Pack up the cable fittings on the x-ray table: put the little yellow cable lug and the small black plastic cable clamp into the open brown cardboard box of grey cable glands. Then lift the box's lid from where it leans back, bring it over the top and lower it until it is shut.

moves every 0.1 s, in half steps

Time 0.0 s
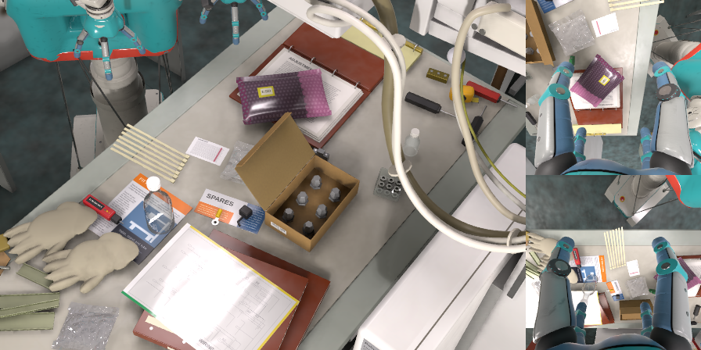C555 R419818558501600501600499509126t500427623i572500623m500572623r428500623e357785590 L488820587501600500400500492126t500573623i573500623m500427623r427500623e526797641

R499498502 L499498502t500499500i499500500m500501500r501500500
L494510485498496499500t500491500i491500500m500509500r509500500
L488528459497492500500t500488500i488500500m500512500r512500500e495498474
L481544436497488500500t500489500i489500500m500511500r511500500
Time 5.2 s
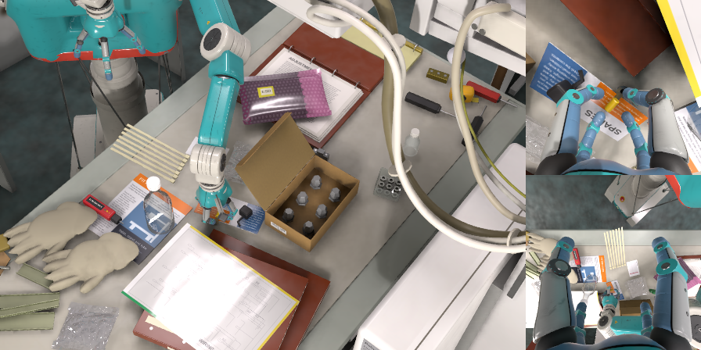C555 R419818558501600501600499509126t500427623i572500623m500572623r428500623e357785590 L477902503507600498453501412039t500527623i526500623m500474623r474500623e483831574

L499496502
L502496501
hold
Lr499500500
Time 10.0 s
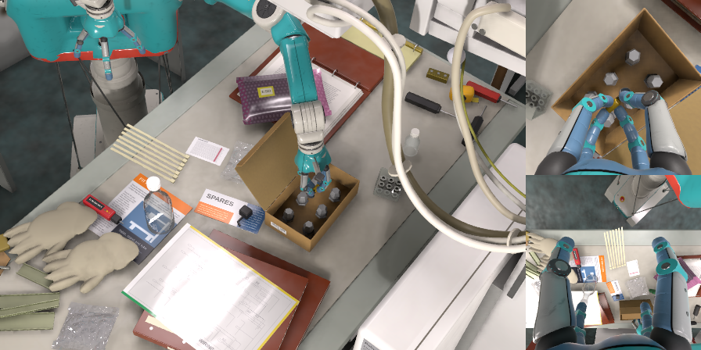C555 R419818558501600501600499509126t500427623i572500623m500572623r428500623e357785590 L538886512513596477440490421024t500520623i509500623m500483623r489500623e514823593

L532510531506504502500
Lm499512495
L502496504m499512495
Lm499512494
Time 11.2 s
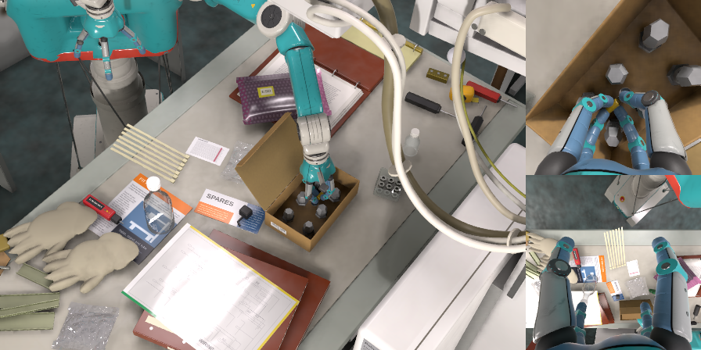C555 R419818558501600501600499509126t500427623i572500623m500572623r428500623e357785590 L541900514512597479439491421024t500520623i509500623m500483623r489500623e516829594

Li487501493m498512495r510501495
L499498502i486501492m498512494r510501495
Li486501492m498512494r510501495
Li487501493m498511495r509501495
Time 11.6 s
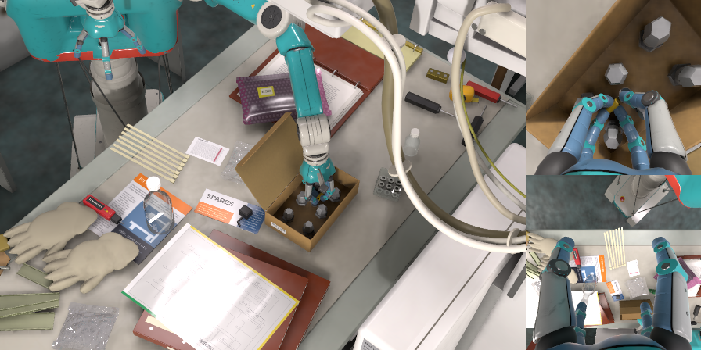C555 R419818558501600501600499509126t500427623i572500623m500572623r428500623e357785590 L540900514512597479439491421024t500520623i509500623m500483623r489500623e516830594

Lt500496499i494500497m499505498r504500498
L499494502t500501500i501500500m500499500r499500500
L499492502t500502500i502500500m500498500r498500500
L500490503t500503500i503500500m500497500r497500500
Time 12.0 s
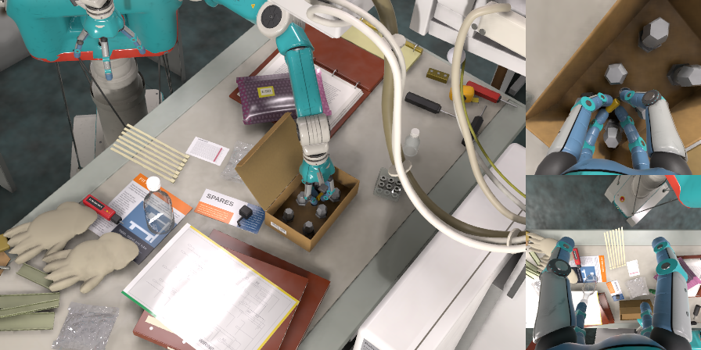C555 R419818558501600501600499509126t500427623i572500623m500572623r428500623e357785590 L540900514512597479439491421028t500522623i511500624m500481623r488500623e516829594

L502480501t500504500i503500500m500497500r496500500
L500464500t500506500i511500500m500494500r489500500
L498446496502500497500t500503500i513500500m500496500r489500500
L495432486506502489500t500499500m500497500
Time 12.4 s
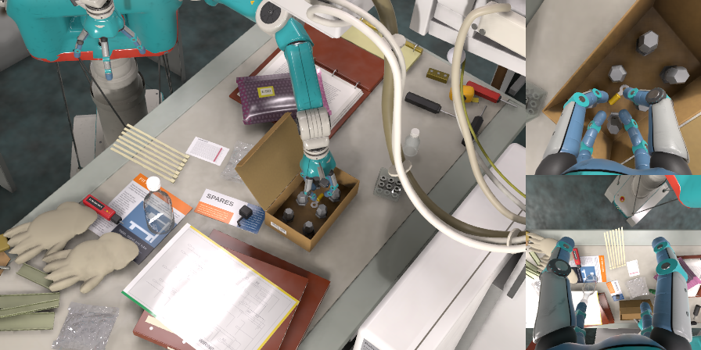C555 R419818558501600501600499509126t500427623i572500623m500572623r428500623e357785590 L540892514514597480439493421038t500527623i521500623m500476623r478500623e516827594

L486428469506502485500t500498500
L470436453506502482500
L450446443503500482500
L432456437499500482500
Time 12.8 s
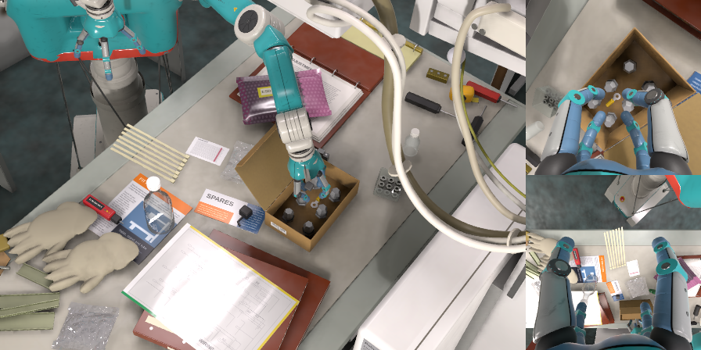C555 R419818558501600501600499509126t500427623i572500623m500572623r428500623e357785590 L533879503526595483438503422037t500525623i525500624m500475623r475500623e503826584

L421468439493498482500
L415478444491498486500
L407484451488496489500
L401490459487492490500
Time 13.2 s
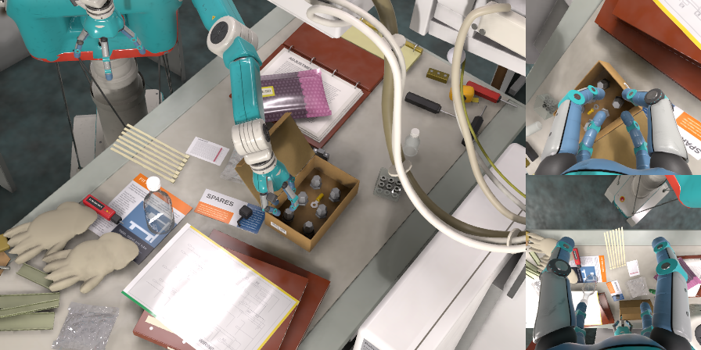C555 R419818558501600501600499509126t500427623i572500623m500572623r428500623e357785590 L517876492535591479440504420037t500525623i525500624m500475623r475500623e487828576

L400496467488490489500
L398504476492490491500
L400512490496488492500
L406518505502486494500
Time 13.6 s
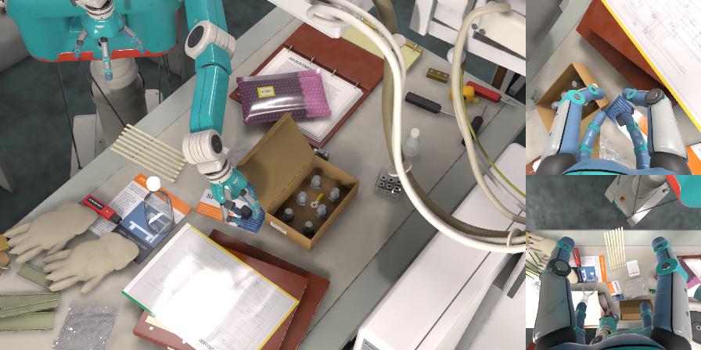C555 R419818558501600501600499509126t500427623i572500623m500572623r428500623e357785590 L493877487544587477448504415037t500525623i525500624m500475623r475500623e475828572

L427524521508488493500
L451528536510490493500
L479532549512490494500
L503536560518488493500
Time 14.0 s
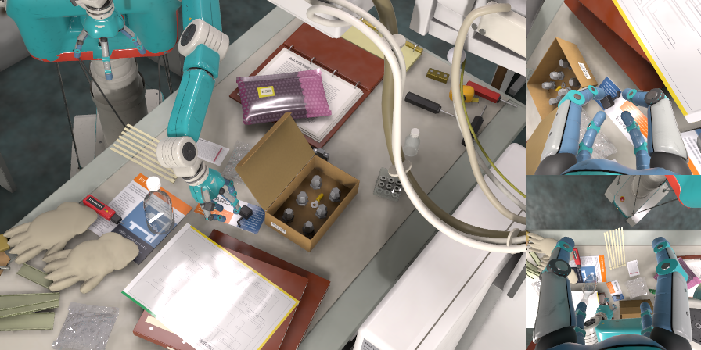C555 R419818558501600501600499509126t500427623i572500623m500572623r428500623e357785590 L484883494549586486454512412037t500525623i525500624m500475623r475500623e471826572

L519536554518488493500
L528532543516490495500
L522520527512494497500
L509506512
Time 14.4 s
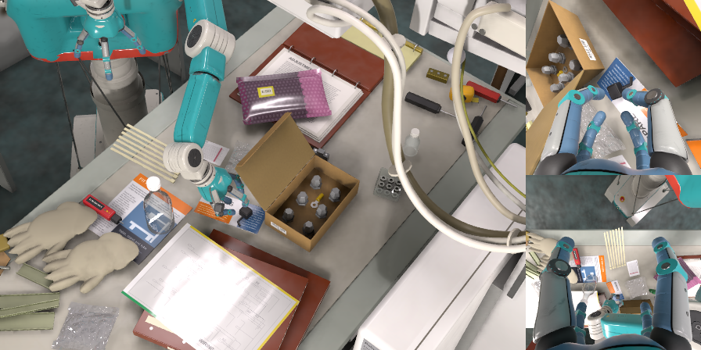C555 R419818558501600501600499509126t500427623i572500623m500572623r428500623e357785590 L489890503553585500461524411037t500525623i525500624m500475623r475500623e474827572

hold
hold
L502500501
L512518501
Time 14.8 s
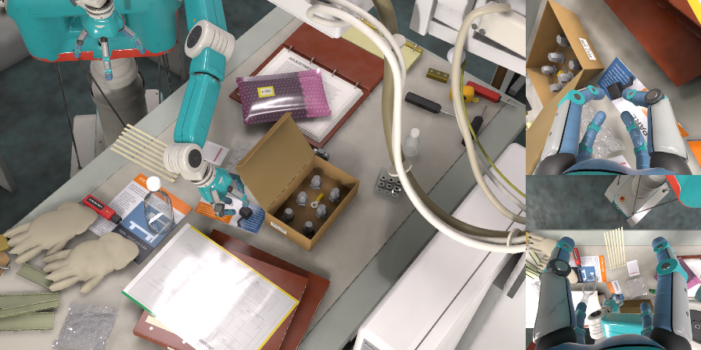C555 R419818558501600501600499509126t500427623i572500623m500572623r428500623e357785590 L489891503553585500461524411037t500525623i525500624m500475623r475500623e474827572

L523536502
L526538502
L520528500
L512514501
